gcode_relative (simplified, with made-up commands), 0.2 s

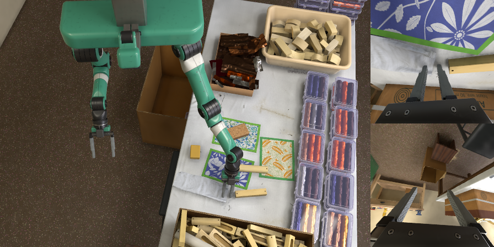R 261 -199 158, 71 0 -71, 0 100 0, 80. L 438 372 16, 47 -10 -88, 8 99 -7, 25. Base. Camera 1039 134 1845, -48 3 -88, 5 100 0

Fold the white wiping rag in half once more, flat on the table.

T2 G91 G1 X0.4 Y-2.8 Z0.2 A0.6 B-0.1 C0.1 S12.7
